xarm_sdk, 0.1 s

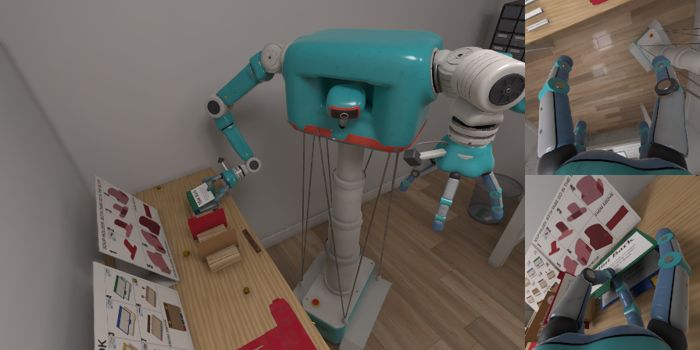R 308 -483 86, 88 -43 -21, -18 11 -98, 0, tips 0 -4 122, 77 0 121, 0 4 122, -79 0 120. L 410 336 472, 0 0 -100, 0 -100 0, 126, tips 0 73 123, 73 0 123, 0 -73 123, -73 0 123. Base. Camera 901 337 851, -61 -53 -59, -59 80 -11
right.set_servo_cartesian([307.7, -483.0, 85.5, -102.3, 1.0, -116.3])
right.set_gripper_position(0)
right.move_thumb(0.0, -4.2, 121.8)
right.move_index(76.6, 0.0, 121.0)
right.move_middle(0.0, 4.4, 122.4)
right.move_ring(-78.8, 0.0, 120.3)
left.set_servo_cartesian([409.6, 335.6, 472.2, 180.0, 0.1, 0.0])
left.set_gripper_position(850)
left.move_thumb(0.0, 72.7, 123.1)
left.move_index(72.8, 0.0, 123.1)
left.move_middle(0.0, -72.8, 123.1)
left.move_ring(-72.8, 0.0, 123.1)
base.move(0.0, 0.0, 0.0)

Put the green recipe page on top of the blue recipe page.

right.set_servo_cartesian([307.2, -483.2, 82.1, -102.4, 0.9, -116.4])
right.move_thumb(0.0, 20.2, 101.3)
right.move_index(75.9, 0.0, 121.4)
right.move_middle(0.0, -29.6, 88.4)
right.move_ring(-75.6, 0.0, 121.9)
left.set_servo_cartesian([409.7, 335.7, 472.1, 180.0, 0.1, 0.0])
